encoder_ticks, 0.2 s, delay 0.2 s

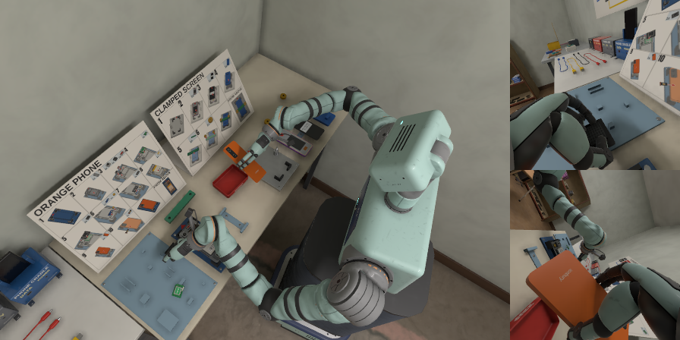R joints 44 61 -41 117 94 -39 -27, 473 -96 147, 42 34 -84, 9 91 41, 69, tips 13 -1 104, 17 80 105, 3 81 106. L joints 31 13 -11 97 15 -115 141, 572 263 40, 52 -10 -85, -18 -98 0, 14, tips 14 -21 91, 14 -57 92, 5 -37 55. Torso joints 272. Base. Camera 251 484 1105, 16 -50 -85, -91 -41 7
2546,2738,1584,3384,3115,1604,1743,69,13,-1,104,17,80,105,3,81,106,2396,2196,1918,3151,2219,738,3648,14,14,-21,91,14,-57,92,5,-37,55,272,0,0,2048

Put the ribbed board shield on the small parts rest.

2545,2737,1584,3383,3115,1604,1742,54,14,20,104,18,65,106,3,74,106,2376,2232,1890,3097,2201,832,3658,0,14,-24,89,15,-52,90,5,-37,54,273,0,0,2048
